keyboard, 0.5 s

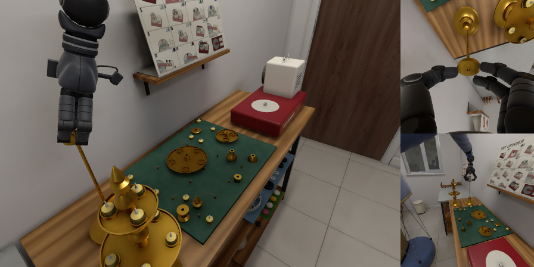R -295 260 389, -33 91 -24, 48 -5 -88, 35, tips 0 -30 160, 15 33 161, -15 23 158. Base. Camera 1373, -3 57 82, 100 5 0

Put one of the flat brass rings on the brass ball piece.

> a1 f96 k1 j1 x15
